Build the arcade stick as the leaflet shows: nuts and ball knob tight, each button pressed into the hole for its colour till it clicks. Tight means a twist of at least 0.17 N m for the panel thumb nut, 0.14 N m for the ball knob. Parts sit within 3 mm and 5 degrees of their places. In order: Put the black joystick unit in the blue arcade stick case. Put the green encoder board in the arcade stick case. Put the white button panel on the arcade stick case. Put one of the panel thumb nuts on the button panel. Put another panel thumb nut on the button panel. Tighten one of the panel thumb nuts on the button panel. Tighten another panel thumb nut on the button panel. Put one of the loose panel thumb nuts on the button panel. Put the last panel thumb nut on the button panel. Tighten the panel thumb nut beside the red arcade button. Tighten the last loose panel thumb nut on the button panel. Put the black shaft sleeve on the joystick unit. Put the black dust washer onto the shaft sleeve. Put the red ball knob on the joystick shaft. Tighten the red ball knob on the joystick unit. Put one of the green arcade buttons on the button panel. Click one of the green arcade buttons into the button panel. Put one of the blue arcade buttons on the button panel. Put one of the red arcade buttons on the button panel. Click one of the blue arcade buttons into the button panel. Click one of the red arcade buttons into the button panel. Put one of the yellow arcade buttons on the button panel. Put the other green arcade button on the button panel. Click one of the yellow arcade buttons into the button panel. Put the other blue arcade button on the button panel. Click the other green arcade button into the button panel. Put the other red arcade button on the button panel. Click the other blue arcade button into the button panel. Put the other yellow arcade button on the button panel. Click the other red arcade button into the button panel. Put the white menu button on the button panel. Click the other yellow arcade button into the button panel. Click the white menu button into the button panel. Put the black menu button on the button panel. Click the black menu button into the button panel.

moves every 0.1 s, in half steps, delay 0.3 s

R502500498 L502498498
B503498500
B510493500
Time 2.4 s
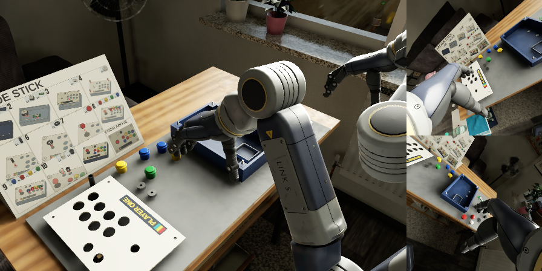C537 R586602423500600500427500568096t515488623i521606624m504606625r487607622l472604602e567573348 L502605373500600500573500432096t515512623i521394624m504394625r487393622l472396602e543613311

B520487499
B530481499
R501504512 B539475499
B545471499
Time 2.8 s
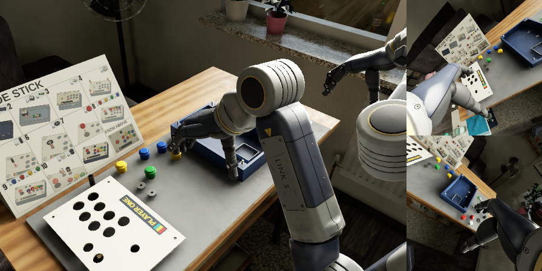C537 R585602425500600501427500568096t515488623i521606624m504606625r487607622l472604602e567573350 L501604375500600500573500432096t515512623i521394624m504394625r487393622l472396602e543612313

L501502506 B549468499
B551467498
B550467498
B548469499
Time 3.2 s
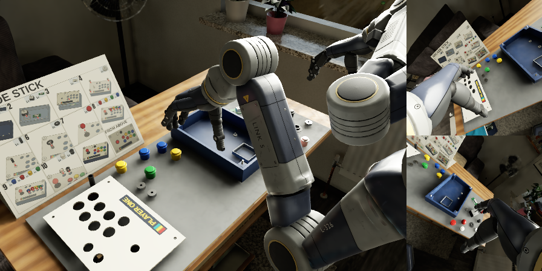C537 R580603447500600500427500569096t515488623i521606624m504606625r487607622l472604602e562573370 L496605397500600500573500432096t515512623i521394624m504394625r487393622l472396602e538612332

B550471498
B545476500
B532481500
B522487500
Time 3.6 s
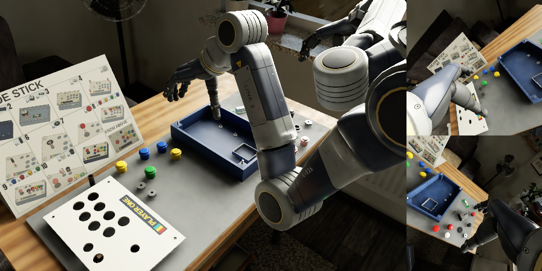C537 R581600468498600501428498569096t515488623i521606624m504606625r487607622l472604602e557573394 L497601419498600501572502431096t515512623i521394624m504394625r487393622l472396602e533612357

B510493499
hold
hold
hold
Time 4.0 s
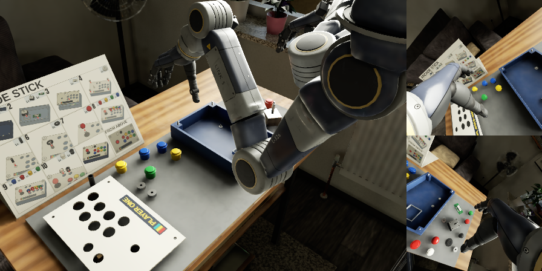C537 R568604490501600499427502569096t515488623i521606624m504606625r487607622l472604602e551573413 L484606440501600499573498431096t515512623i521394624m504394625r487393622l472396602e525611377

hold
hold
hold
hold
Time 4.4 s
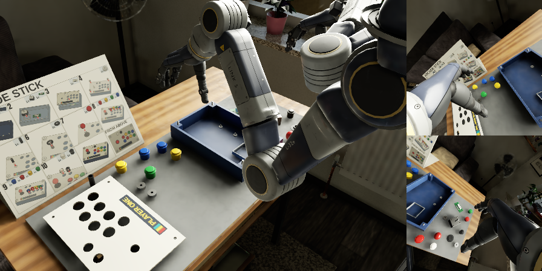C537 R574601484499600501428499569096t515488623i521606624m504606625r487607622l472604602e552573413 L489603435499600501572501431096t515512623i521394624m504394625r487393622l472396602e526612377

hold
hold
hold
R493510505 L493510507
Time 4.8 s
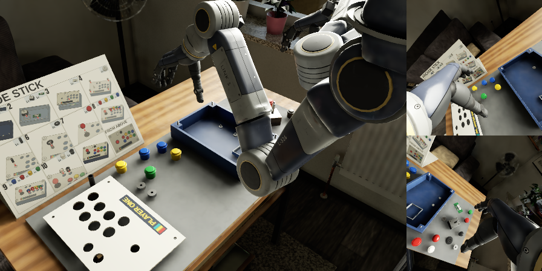C537 R572602487500600500428500569096t515488623i521606624m504606625r487607622l472604602e552573413 L487604437500600500572500431096t515512623i521394624m504394625r487393622l472396602e526611377

R493524507e501516492 L493522507e512526486
R497538506e499532494 L497538504e512544486
R500546504e501542494 L498548504e514552486
R500550504e503542492 L498550504e516552484
